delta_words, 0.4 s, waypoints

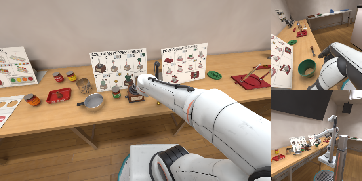R 237 494 448, 23 74 63, 94 1 -35, 96, tips 21 -14 176, 21 146 177, 9 62 105, -14 57 94, -30 55 84. Base. Head -1 48. Camera 1426, 0 74 67, 100 0 0

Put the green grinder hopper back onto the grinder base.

R right 55 down 11 away 15 tipnear 1 cw 3 tipright 1 close 1t500500500i500501500m500500499r500500500l500500500 B500500500
